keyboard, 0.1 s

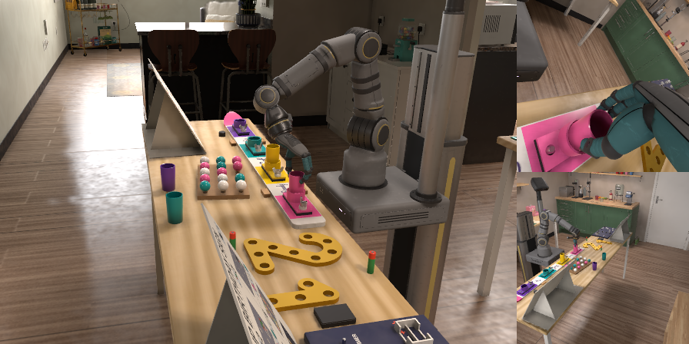R 112 498 1249, 1 100 0, 70 -1 -71, 36, tips 13 15 105, 19 63 105, 2 63 106. Base. Camera 589, 1 36 93, 100 -2 0

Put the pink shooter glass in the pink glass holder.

> q1 thumb 0 -2 0 index 0 2 0 middle 0 2 0
